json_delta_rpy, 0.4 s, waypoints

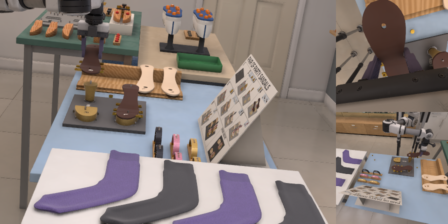R 550 135 160, 1 1 -100, 100 -2 1, 51. Base. Camera 703 -1860 687, 7 94 -34, 99 -3 12

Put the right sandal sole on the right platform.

{"arm": {"position": {"x": 6.9, "y": -150.6, "z": -17.9}, "rotation": {"roll": -0.4, "pitch": 0.1, "yaw": 0.2}, "grip": 0.34}}
